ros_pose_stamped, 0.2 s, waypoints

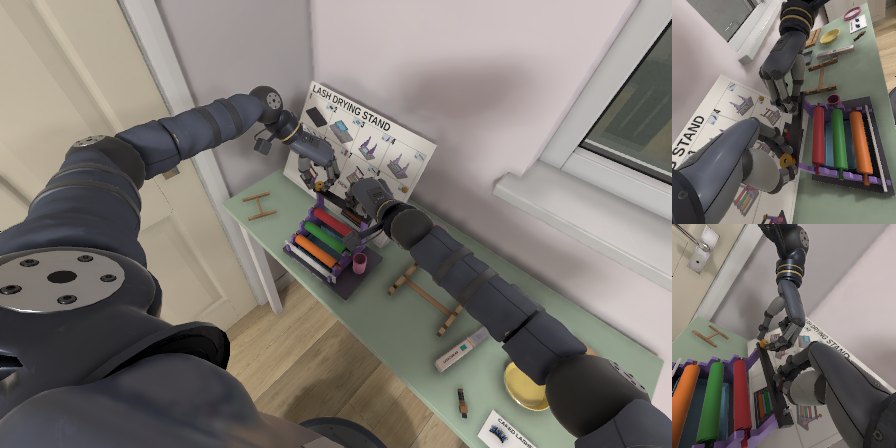R 547 270 157, 27 40 -88, 48 73 48, 0, tips 16 49 122, 24 56 126, 6 53 126, -10 42 58, -22 41 52. L 556 379 165, 0 0 -100, -43 90 0, 16, tips 18 -32 124, 24 -62 124, 6 -64 126, -10 -43 56, -22 -42 51. Base. Head 33 51. Camera 111 40 704, 52 34 -78, 54 -84 0
right_pose: {position: {x: 0.5474, y: 0.2704, z: 0.1574}, orientation: {x: 0.278, y: 0.928, z: 0.237, w: 0.072}}
right_gripper: {position: 0.0000}
right_thumb: {thumb_x: 0.0163, thumb_y: 0.0494, thumb_z: 0.1222}
right_index: {index_x: 0.0238, index_y: 0.0563, index_z: 0.1259}
right_middle: {middle_x: 0.0065, middle_y: 0.0527, middle_z: 0.1260}
right_ring: {ring_x: -0.0098, ring_y: 0.0420, ring_z: 0.0575}
right_little: {little_x: -0.0217, little_y: 0.0413, little_z: 0.0523}
left_pose: {position: {x: 0.5563, y: 0.3792, z: 0.1651}, orientation: {x: -0.218, y: 0.976, z: -0.001, w: 0.001}}
left_gripper: {position: 0.0161}
left_thumb: {thumb_x: 0.0177, thumb_y: -0.0322, thumb_z: 0.1239}
left_index: {index_x: 0.0236, index_y: -0.0621, index_z: 0.1243}
left_middle: {middle_x: 0.0056, middle_y: -0.0645, middle_z: 0.1256}
left_ring: {ring_x: -0.0099, ring_y: -0.0432, ring_z: 0.0556}
left_little: {little_x: -0.0219, little_y: -0.0416, little_z: 0.0505}
base: {forward: 0.0000, left: 0.0000, turn_left: 0.000}
head: {pan: 0.575, tilt: 0.898}

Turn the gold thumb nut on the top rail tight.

right_pose: {position: {x: 0.5484, y: 0.2699, z: 0.1472}, orientation: {x: 0.280, y: 0.929, z: 0.230, w: 0.070}}
right_gripper: {position: 0.0005}
right_thumb: {thumb_x: 0.0160, thumb_y: 0.0490, thumb_z: 0.1224}
right_index: {index_x: 0.0230, index_y: 0.0515, index_z: 0.1242}
right_middle: {middle_x: 0.0061, middle_y: 0.0482, middle_z: 0.1240}
right_ring: {ring_x: -0.0099, ring_y: 0.0414, ring_z: 0.0581}
right_little: {little_x: -0.0212, little_y: 0.0406, little_z: 0.0526}
left_pose: {position: {x: 0.5580, y: 0.3805, z: 0.1636}, orientation: {x: -0.217, y: 0.976, z: -0.001, w: 0.000}}
left_gripper: {position: 0.0197}
left_thumb: {thumb_x: 0.0178, thumb_y: -0.0297, thumb_z: 0.1239}
left_index: {index_x: 0.0236, index_y: -0.0647, index_z: 0.1243}
left_middle: {middle_x: 0.0061, middle_y: -0.0670, middle_z: 0.1256}
left_ring: {ring_x: -0.0101, ring_y: -0.0434, ring_z: 0.0555}
left_little: {little_x: -0.0212, little_y: -0.0408, little_z: 0.0512}
head: {pan: 0.572, tilt: 0.899}
